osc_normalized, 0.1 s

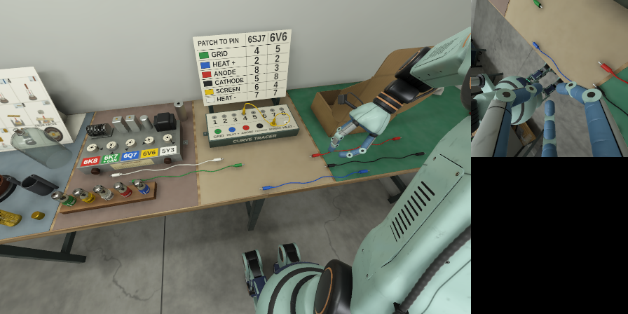R 316 -167 181, -16 50 -85, 11 -85 -52, 28, tips 0 -22 147, 19 11 146, -19 11 147. Base. Head -10 56. Camera 46 198 621, 55 -10 -83, -17 -98 0

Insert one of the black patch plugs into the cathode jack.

[-0.019, -0.105, -0.112, 0.115, -0.001, -0.107, 0.61, 0.000, 0.000, 0.000, 0.000, 0.000, 0.000, 0.000, 0.000, 0.000, 0.000, 0.000, 0.000, 0.000, 0.000]
